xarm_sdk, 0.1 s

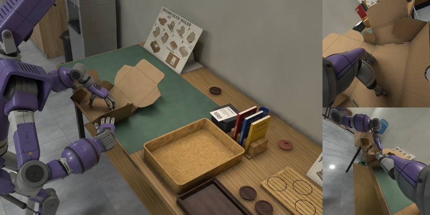R 353 -257 853, 17 29 -94, 47 81 34, 29, tips 56 104 74, 27 143 97, 4 152 103, -18 145 97. L 463 13 817, 2 -1 -100, -72 70 -2, 96, tips 16 9 123, 21 -106 124, 4 -107 125, -13 -107 122. Base. Camera -107 -1296 1894, 47 64 -60, 82 -57 4
right.set_servo_cartesian([353.0, -257.4, 853.4, 160.3, 0.1, 149.7])
right.set_gripper_position(259)
right.move_thumb(55.7, 103.6, 74.4)
right.move_index(27.4, 143.3, 96.6)
right.move_middle(3.8, 152.3, 102.8)
right.move_ring(-17.6, 145.2, 96.8)
left.set_servo_cartesian([463.0, 13.1, 817.5, -178.7, 0.1, -134.2])
left.set_gripper_position(850)
left.move_thumb(15.7, 8.7, 122.6)
left.move_index(20.9, -106.1, 124.1)
left.move_middle(3.6, -106.7, 125.1)
left.move_ring(-12.6, -106.6, 121.5)
base.move(0.0, 0.0, 0.0)

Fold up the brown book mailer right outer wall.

right.set_servo_cartesian([364.4, -239.3, 877.1, 165.3, 0.0, 156.7])
right.set_gripper_position(270)
right.move_thumb(55.8, 103.6, 74.4)
right.move_index(26.9, 143.5, 96.3)
right.move_middle(4.7, 155.3, 99.1)
right.move_ring(-17.6, 144.6, 97.7)
left.set_servo_cartesian([462.2, 13.7, 814.5, -179.0, -0.1, -134.2])
left.move_thumb(16.0, 7.4, 123.3)
left.move_index(20.9, -106.1, 124.2)
left.move_middle(4.1, -105.1, 126.4)
left.move_ring(-12.5, -107.2, 121.6)
base.move(-0.1, 0.0, 0.0)
